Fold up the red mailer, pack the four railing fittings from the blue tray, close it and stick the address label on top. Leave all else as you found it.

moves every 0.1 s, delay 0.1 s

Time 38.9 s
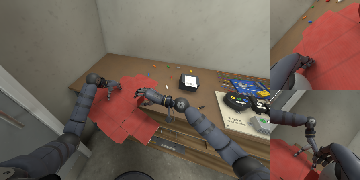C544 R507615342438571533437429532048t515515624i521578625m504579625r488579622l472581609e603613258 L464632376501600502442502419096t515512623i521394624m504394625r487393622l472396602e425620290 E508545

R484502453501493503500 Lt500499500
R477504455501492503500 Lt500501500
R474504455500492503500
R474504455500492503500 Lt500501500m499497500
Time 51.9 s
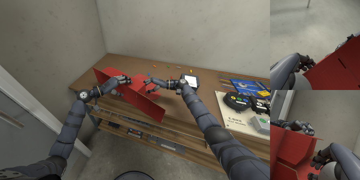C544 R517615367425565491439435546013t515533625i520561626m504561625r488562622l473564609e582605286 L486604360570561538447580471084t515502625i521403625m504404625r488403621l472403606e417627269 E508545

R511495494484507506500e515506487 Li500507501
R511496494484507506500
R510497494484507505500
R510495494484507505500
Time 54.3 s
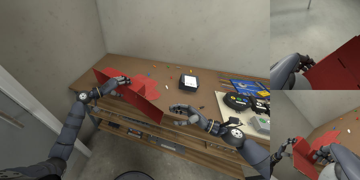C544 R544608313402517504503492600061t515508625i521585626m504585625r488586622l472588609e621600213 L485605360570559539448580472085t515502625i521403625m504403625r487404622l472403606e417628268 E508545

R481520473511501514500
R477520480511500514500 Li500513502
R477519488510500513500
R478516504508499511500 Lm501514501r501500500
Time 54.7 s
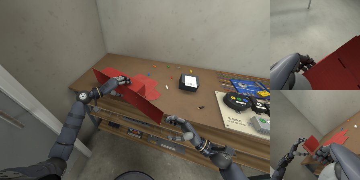C544 R536615303400496507507477597061t515508625i521585626m504585625r488586622l472588609e595619200 L486605360570559539448580472084t515502625i521403625m504403625r487404622l472403606e417628268 E508545

R481512519507498508500
R494506532505497502500
R505503540502496496500r499504500e512507544
R511502544501495492500m499503501r498505500e524499550
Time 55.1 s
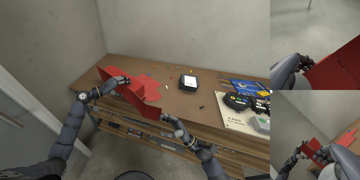C544 R533618314400492503505469595061t515508625i521585626m504584625r488583621l473588609e589626213 L485605360570559539448581471084t515502625i520404625m503403626r488404622l472403606e417628268 E508545

R512501546500495489500 Lm502514500r499500500
R507500547500496486500m499502501r498503500 Li502513502
R499500547501497484500m500501500r499503500
R491500545501499484500r500501500 Lm502515499
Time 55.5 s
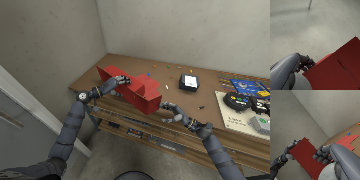C544 R536619333401510496493468594062t515508625i521585626m504586626r487587621l473588609e597623234 L485604360570559539448581471085t515502625i521403626m504403626r487403622l472403606e417628268 E508545

R486500542501501484500 Li502513501
R482500537501502484500r501499500 Lm502515499
R479501533501502485500
R476501529501502487500m500499500 Li501513501
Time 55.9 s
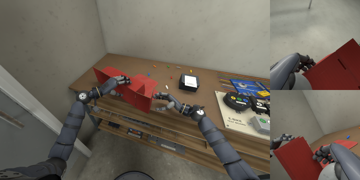C544 R528620349405533498487469594062t515508625i521584626m504586626r488587621l473588609e599618252 L485605360570559539448581471083t515502625i521404625m504404625r487403622l472403606e417628268 E508545

R476501527501502488500r500499500e500486531
R477501524501501489500e499485531
R479500522500500489500
R481496518499499490500 Li501512502m501514500
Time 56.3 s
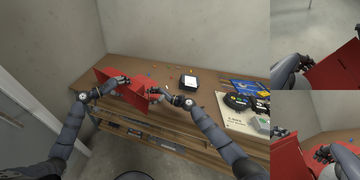C544 R519620359412548499483471594063t515507625i521585626m504585626r488586621l473588609e599612266 L485605360570559539448581471083t515502625i521404625m504404625r487403622l472403606e417628268 E508545

R484491515498498491500t500503500
R485489513497497491500
R486489511497496492500
R492493507498498495500t502502500
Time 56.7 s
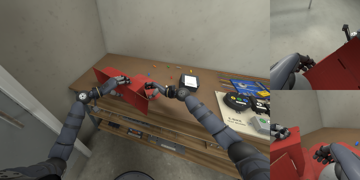C544 R513617365420559493475477594062t514508624i521585626m504585626r488586621l473588609e597605277 L485605360570559539448581471084t515502625i521404626m504404625r487403622l472403606e417628268 E508545

Lm501513500
Rt501500500
Rt500499500
hold
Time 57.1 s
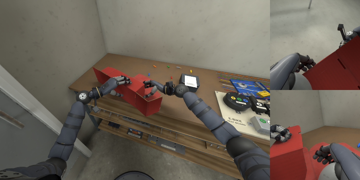C544 R512616365421560492474478594061t515509625i521585626m504585626r488586621l473588609e597604278 L485605360570559539448581471084t515502625i521404626m504404625r487403622l472403606e417628268 E508545

hold
R500490494 L502509499503501499500i501512501
R499480489 L502507501507501495500
R495477490 L502504501508500494500m501512500
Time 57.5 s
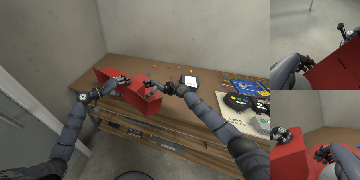C544 R512612362421560493474478594062t514508624i521585626m504585626r488586621l473588609e599602277 L485604360573553542453585476081t515502625i521406626m504407625r487403622l472403606e420629266 E508545

R490479494 L501503501507500494500i501509501
R487488501 L500504501504500497500i501506501m501506500
R488496507 Li500503500m500504500
R492501506 L500504500500500501500i500502500m500502500
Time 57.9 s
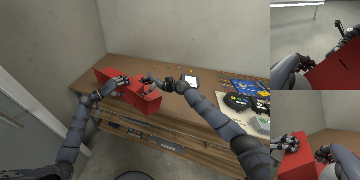C544 R507606362421560492474478594063t514507624i521585626m504585626r488586621l473588609e598601280 L486604361576545546458589482078t516503624i522410626m505411626r487403622l472403606e425631265 E508545

Rt501501500 Lt499500500i500501500m500501500
L499506499i500499500m500499500
Rt501501500 L499509499i500499500m500498500
Rt501501500 L499511498i500499500m500499500
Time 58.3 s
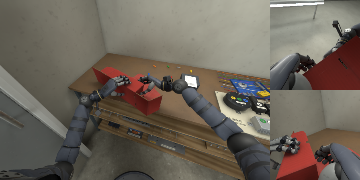C544 R506606363421560492474478594062t515508624i521585626m504585626r488586621l473588609e597601280 L486605361576545546458589482082t515503624i522406626m505406626r487403622l472403606e425631264 E508545

R500500501 L499511498m499500500
Rt501501500 Li500503501m500502500
hold
Li500507501m500506500
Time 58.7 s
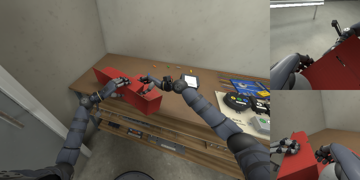C544 R506606363421560492474478594062t515508624i521585626m504585626r488586621l473588609e597601281 L485606361576545546458589482088t515503624i521400625m504401625r487403622l472403606e425631264 E508545

Lr501500500
R502500501t501502500 Li500508501m500507500
R513499506 Li500509502r501501500
R526499510499500500500t501502500 Lm501508501
R533499505495503502500t500499500 Li501510502
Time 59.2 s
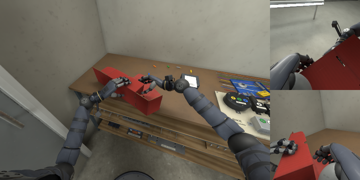C544 R512605365421560492474478594060t515509624i521585626m504585626r488586621l473588609e599600280 L486606361576545546458589482087t515503624i521401625m504401625r488403621l472403606e425631264 E508545

R535499497491507504500 Lr500501500
R536499489488509505500 L499506499i501511501m501509500
R537499484487510505500e530492474
R536500480488510506500 Li500511502m501509500
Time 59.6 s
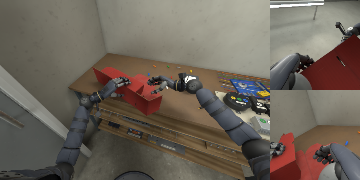C544 R527605361416553493487492599062t515508624i521585626m504585626r488586621l473588609e609598271 L485606361577545546459589483086t515503624i521402625m504402625r488403621l472403606e425631264 E508545

R535500476490508507500 Li500511502m500509500
R534499468493505510500 Li500512502m500509500
R532499460498503512500
R526502455501502512500 Lm500510500
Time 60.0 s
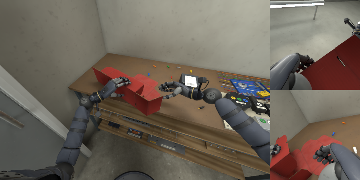C544 R542604347409541497497501600062t515508624i521585626m504585626r488586621l473588609e621597252 L485606361577545546459589483086t515503624i521402625m504402625r488403621l472403606e425631264 E508545

R518505453503503512500 Li500513501
R505509452505503513500
R494513453506503513500 Lm501510500
R484517461508503513500
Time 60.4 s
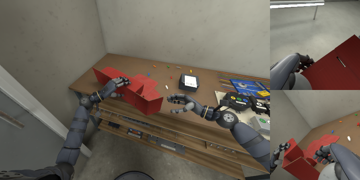C544 R544606326403523504502494600062t515508624i521585626m504585626r488586621l473588609e622600227 L485606361577544546459589483085t515503624i521403625m504403625r488404621l472403606e425631264 E508545

R477520469510502514500 Li500513502
R473521477512502515500
R472522484512501515500
R471521495512500514500e433539490
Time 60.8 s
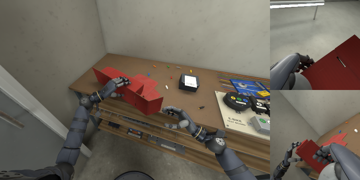C544 R534614316400501509508479597062t515508624i521585626m504585626r488586621l473588609e597622211 L485606361577544546459589483085t515503624i521403625m504404625r488404621l472403606e425631264 E508545

R471519505511499513500
R480512507507499508500 Lm500509501
hold
hold
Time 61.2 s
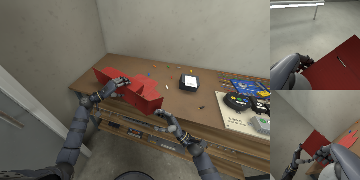C544 R526618317401488508511469594062t515508624i521585626m504585626r488586621l473588609e580630213 L485606361577544546459589483085t515503624i521403625m504403625r488404621l472403606e425631264 E508545

Li500514501
R500500502 Lm501510500
R498500514500499497500
R496500528501499493500 L499510499
